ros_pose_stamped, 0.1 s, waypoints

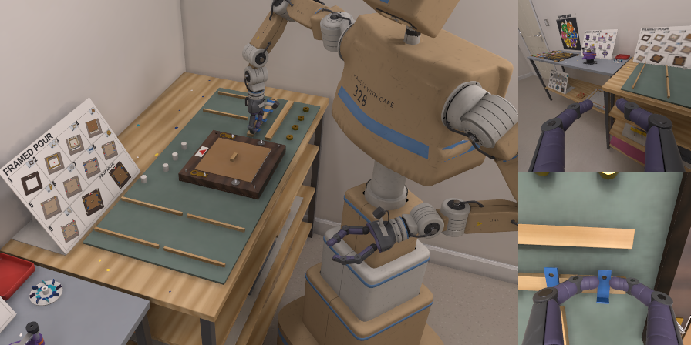R 121 -589 819, 0 0 -100, 76 65 -1, 13, tips 0 -15 130, 0 14 131. L 330 179 969, 91 -33 -27, -34 -94 0, 34, tips 0 25 146, 0 -25 146. Base. Camera 969 905 1937, -40 -69 -61, -87 50 1
right_pose: {position: {x: 0.1215, y: -0.5887, z: 0.8194}, orientation: {x: -0.421, y: -0.907, z: 0.003, w: 0.001}}
right_gripper: {position: 0.0126}
right_thumb: {thumb_x: 0.0000, thumb_y: -0.0154, thumb_z: 0.1301}
right_index: {index_x: 0.0000, index_y: 0.0139, index_z: 0.1306}
left_pose: {position: {x: 0.3302, y: 0.1791, z: 0.9695}, orientation: {x: 0.784, y: -0.137, z: 0.596, w: 0.104}}
left_gripper: {position: 0.0338}
left_thumb: {thumb_x: 0.0000, thumb_y: 0.0251, thumb_z: 0.1456}
left_index: {index_x: 0.0000, index_y: -0.0253, index_z: 0.1462}
base: {forward: 0.0000, left: 0.0000, turn_left: 0.000}

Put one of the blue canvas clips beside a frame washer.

right_pose: {position: {x: 0.1218, y: -0.5887, z: 0.8183}, orientation: {x: -0.421, y: -0.907, z: 0.001, w: -0.002}}
right_gripper: {position: 0.0000}
right_thumb: {thumb_x: 0.0000, thumb_y: -0.0135, thumb_z: 0.1286}
right_index: {index_x: 0.0000, index_y: 0.0098, index_z: 0.1284}
left_pose: {position: {x: 0.3297, y: 0.1788, z: 0.9696}, orientation: {x: 0.784, y: -0.137, z: 0.596, w: 0.104}}
left_gripper: {position: 0.0351}
base: {forward: 0.0006, left: 0.0004, turn_left: -0.001}
